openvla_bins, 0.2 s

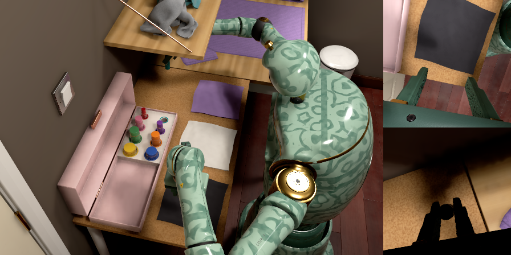R -107 -295 1580, -50 44 74, 30 -71 63, 20. L -13 192 1057, 1 52 85, 98 17 -11, 60. Base. Camera 1113, 2 -65 -76

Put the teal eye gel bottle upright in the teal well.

128 146 110 129 127 127 34 128 128 128 128 128 128 138 128 128 128
